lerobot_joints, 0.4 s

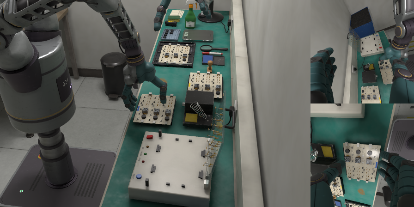R joints 4 55 22 121 87 -35 95, 583 2 924, 17 5 -98, -98 -3 -18, 127, tips 0 -79 232, 37 76 234, 0 76 234, -37 76 234. L joints 7 28 -7 96 46 62 -55, 733 116 1316, 17 -80 -57, -92 7 -38, 202, tips 0 120 232, 37 -117 234, 0 -117 234, -37 -117 234. Torso joints 240. Camera 868 -1346 1945, -14 79 -60, 99 16 -3
{"right_j1.pos": 4.1, "right_j2.pos": 54.6, "right_j3.pos": 21.7, "right_j4.pos": 120.5, "right_j5.pos": 86.6, "right_j6.pos": -35.4, "right_j7.pos": 94.8, "right_grip.pos": 63, "right_thumb_x.pos": 0.0, "right_thumb_y.pos": -78.6, "right_thumb_z.pos": 231.9, "right_index_x.pos": 36.8, "right_index_y.pos": 76.2, "right_index_z.pos": 234.4, "right_middle_x.pos": 0.0, "right_middle_y.pos": 76.2, "right_middle_z.pos": 234.4, "right_ring_x.pos": -36.8, "right_ring_y.pos": 76.2, "right_ring_z.pos": 234.4, "left_j1.pos": 6.6, "left_j2.pos": 27.8, "left_j3.pos": -7.5, "left_j4.pos": 96.2, "left_j5.pos": 45.7, "left_j6.pos": 62.2, "left_j7.pos": -55.2, "left_grip.pos": 100, "left_thumb_x.pos": 0.0, "left_thumb_y.pos": 119.6, "left_thumb_z.pos": 231.8, "left_index_x.pos": 36.8, "left_index_y.pos": -116.9, "left_index_z.pos": 234.5, "left_middle_x.pos": 0.0, "left_middle_y.pos": -116.9, "left_middle_z.pos": 234.5, "left_ring_x.pos": -36.8, "left_ring_y.pos": -116.9, "left_ring_z.pos": 234.5, "t1.pos": 240.4}

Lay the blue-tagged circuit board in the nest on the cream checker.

{"right_j1.pos": 1.6, "right_j2.pos": 59.5, "right_j3.pos": 22.8, "right_j4.pos": 115.2, "right_j5.pos": 96.1, "right_j6.pos": -39.9, "right_j7.pos": 90.3, "right_grip.pos": 63, "right_thumb_x.pos": 0.0, "right_thumb_y.pos": -79.0, "right_thumb_z.pos": 231.9, "right_index_x.pos": 36.9, "right_index_y.pos": 76.2, "right_index_z.pos": 234.4, "right_middle_x.pos": 0.0, "right_middle_y.pos": 76.2, "right_middle_z.pos": 234.4, "right_ring_x.pos": -36.9, "right_ring_y.pos": 76.2, "right_ring_z.pos": 234.4, "left_j1.pos": 6.6, "left_j2.pos": 27.7, "left_j3.pos": -7.5, "left_j4.pos": 96.2, "left_j5.pos": 45.6, "left_j6.pos": 62.4, "left_j7.pos": -55.1, "left_grip.pos": 100, "left_thumb_x.pos": 0.0, "left_thumb_y.pos": 119.6, "left_thumb_z.pos": 231.8, "left_index_x.pos": 36.8, "left_index_y.pos": -116.9, "left_index_z.pos": 234.5, "left_middle_x.pos": 0.0, "left_middle_y.pos": -116.9, "left_middle_z.pos": 234.5, "left_ring_x.pos": -36.8, "left_ring_y.pos": -116.9, "left_ring_z.pos": 234.5, "t1.pos": 239.7}
